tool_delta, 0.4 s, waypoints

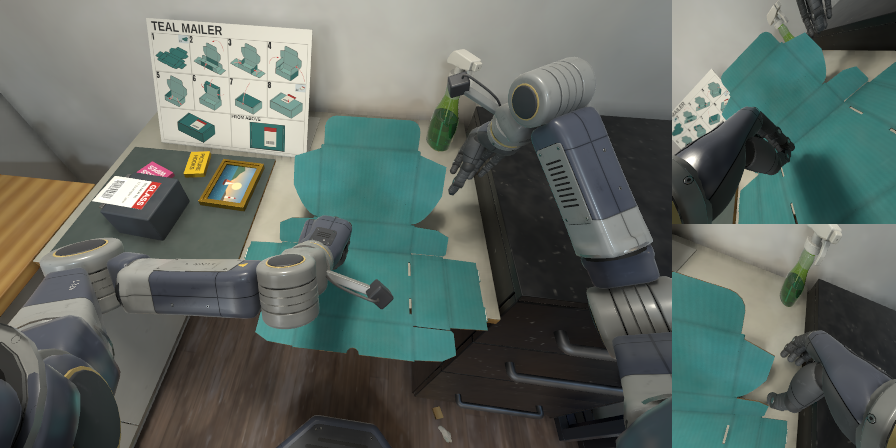R 231 428 442, -28 95 -13, 37 23 90, 61, tips 15 9 124, 21 85 126, 4 85 125, -12 85 122, -28 86 109. L 5 499 312, 7 97 24, -27 25 -93, 0, tips 13 -42 122, 22 -48 125, 4 -50 125, -12 -51 122, -28 -88 109. Base. Head 8 52. Camera 1474, 0 79 61, 100 0 0

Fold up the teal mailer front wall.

R498494497500500500499t500500500i500500500m500499500r500500500 L502505497502499500500t501499500i501498501m500501499 B416490502 E500500
